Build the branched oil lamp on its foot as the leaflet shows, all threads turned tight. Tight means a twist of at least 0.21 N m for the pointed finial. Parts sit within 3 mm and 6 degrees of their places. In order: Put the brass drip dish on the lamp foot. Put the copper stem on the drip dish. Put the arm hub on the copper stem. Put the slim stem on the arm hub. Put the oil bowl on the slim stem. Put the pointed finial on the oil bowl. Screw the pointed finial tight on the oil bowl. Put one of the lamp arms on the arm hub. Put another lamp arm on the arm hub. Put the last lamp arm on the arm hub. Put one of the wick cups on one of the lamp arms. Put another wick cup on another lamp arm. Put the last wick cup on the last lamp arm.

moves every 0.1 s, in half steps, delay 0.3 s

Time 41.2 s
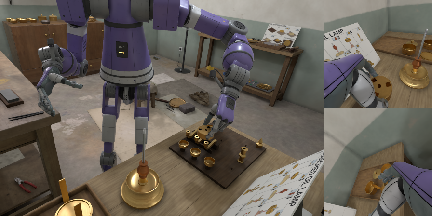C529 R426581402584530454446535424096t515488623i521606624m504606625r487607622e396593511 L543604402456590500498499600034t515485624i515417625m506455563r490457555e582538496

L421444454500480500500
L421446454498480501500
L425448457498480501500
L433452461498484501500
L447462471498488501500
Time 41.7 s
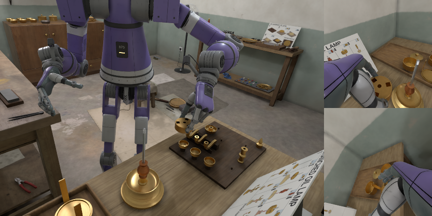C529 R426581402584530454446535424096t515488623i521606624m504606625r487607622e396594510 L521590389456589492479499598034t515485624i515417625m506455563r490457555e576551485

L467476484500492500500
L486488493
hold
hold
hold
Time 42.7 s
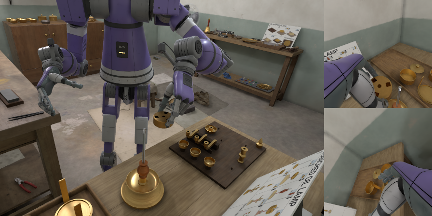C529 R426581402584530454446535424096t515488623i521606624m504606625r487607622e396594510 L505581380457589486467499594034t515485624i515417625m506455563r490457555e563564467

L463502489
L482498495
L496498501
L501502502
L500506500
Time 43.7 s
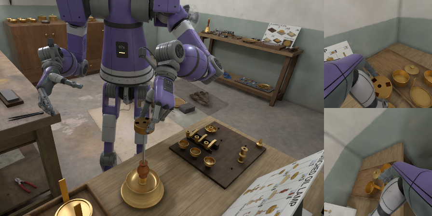C529 R426581402584529454446536424096t515488623i521606624m504606625r487607622e396594511 L493584376457589485466499594034t515485624i515417625m506455563r490457555e552570459

hold
L500508500500498500500
L502522499
L500538500
L501548502
L501560502
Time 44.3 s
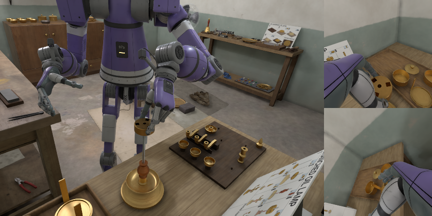C529 R426581402584529454446535424096t515488623i521606624m504606625r487607622e396594511 L493586376457589485465499594034t515485624i515417625m506455563r490457555e552570459

L500568500
L500570500
L501566502e493514519
L501558502e496510515
L501546502
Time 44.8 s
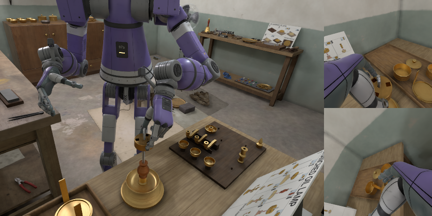C529 R426581402584530454446536424096t515488623i521606624m504606625r487607622e396594511 L493601376457589485465499594034t515485624i515418625m506455563r490457555e550575465

L500530500
L500520500
hold
L501500502
hold
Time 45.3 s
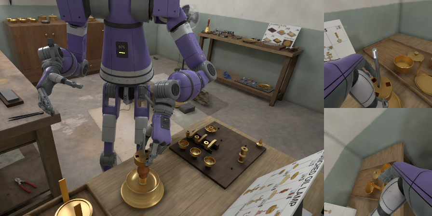C529 R426581402584530454446535424096t515488623i521606624m504606625r487607622e396594510 L493615376457589485465499594034t515485624i515418625m506455563r490457555e548578469

hold
L498502501t501488499i501512499
Lt499500500i499500500
Lt500501500i500499500
Lt500502500i500499500
Lt500502500i500499500
Lt500503500i500498500
Lt500507500i500495500m500501504r500502504
Lt500505500m500501506r500503506
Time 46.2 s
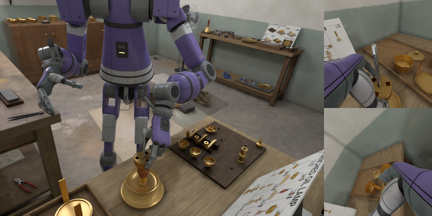C529 R426581402584530454446536424096t515488623i521606624m504606625r487607622e396594511 L493617376457589485465499594037t515487624i515415625m506455563r490457555e548578469

Li500499500m500500506r500503507
Li500502500m500500506r500501506
Li500503500m500500506r500500504
Lr500500503
hold
Lr500500501
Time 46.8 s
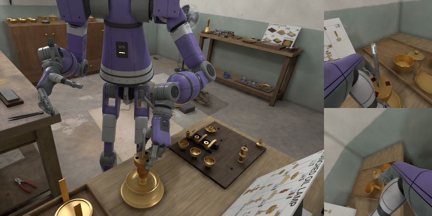C529 R426581402584529454446536424096t515488623i521606624m504606625r487607622e396594511 L493617376457589485465499594045t515493624i515411625m506456569r490460562e548579469

hold
L506494501t500502500i500498500
L511482502
L523470509
L539458515
L557464524500494500500t500494500i500506500
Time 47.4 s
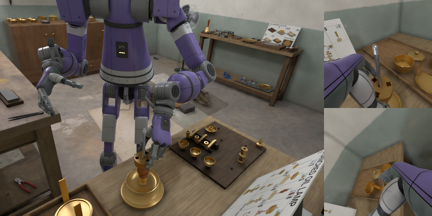C529 R426581402584529454446536424096t515488623i521606624m504606625r487607622e396594511 L494616376457589485465499594045t515494624i515412625m506456574r490460566e548578469

L574482534500486500500t500489500i500512500
L584498542500478500500t500488500i500512500e551472557
L589512546502470499500t500490500i500506500e543474563
L590518548502468499500t500496500i500505500e535476566
L590518548502468499500t500502500i500502500e529476565
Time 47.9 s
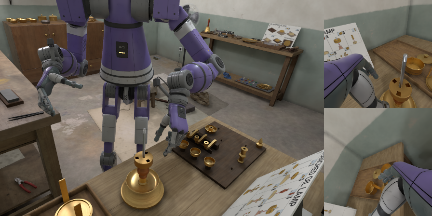C529 R426581402584529454446536424096t515488623i521606624m504606625r487607622e396594511 L508608383459589481458500591035t515488624i515420625m506456574r490460566e559572476

L589520549502468499500t500498500i500503500e525476563
L587520547502466499500t501493499i501507499m500500499r500500499e520476559
L589520546502466499500t500498500i500501500m500500501r500500501
L592520547501466497500t500496499i500505499m500500501r500499500
L589520549501468497500t499501500i499498500m500500501r500500501
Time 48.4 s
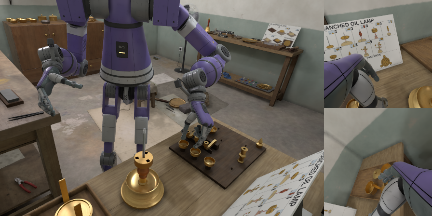C529 R426581402584529455446536424096t515488623i521606624m504606625r487607622e396594511 L533613396466590471433499574026t515482624i515426625m506456574r490460566e568565493

L589520549502468499500
L591520549502466499500e497490546
L589520546502466499500e496492544
L589520546501466497500e491498537
L589518546501468497500
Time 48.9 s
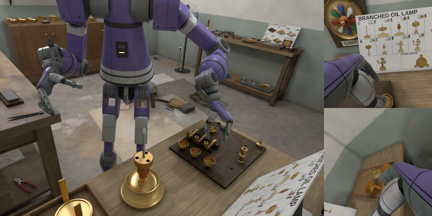C529 R426581402584529454446536424096t515488623i521606624m504606625r487607622e396593511 L559618409477590463413499550022t515479624i515428625m506456574r490460566e570560509

L586518545502468499500
L581518544502468499500
L566516537502474499500e493502514
L546510525501484497500
L525504512501492497500
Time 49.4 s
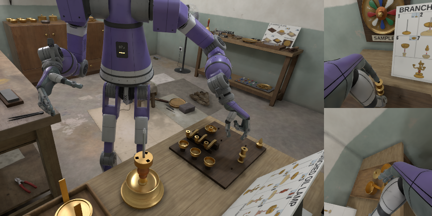C529 R426581402584529454446535424096t515488623i521606624m504606625r487607622e396594510 L581622420489590458403499524022t515479624i515427625m506456574r490460567e568559519

L511502505
L503500501500498500500
hold
hold
L497506488
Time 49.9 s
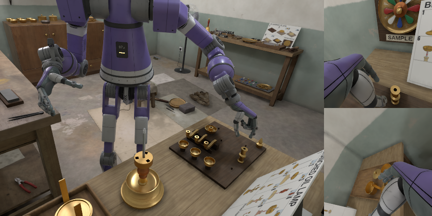C529 R426581402584529454446535424096t515488623i521606624m504606625r487607622e396594510 L592625426496591458401500510022t515479624i515427625m506456574r490460567e567559521

L495514475
L496524462
L497530456
L498532468
L498532482e492518477
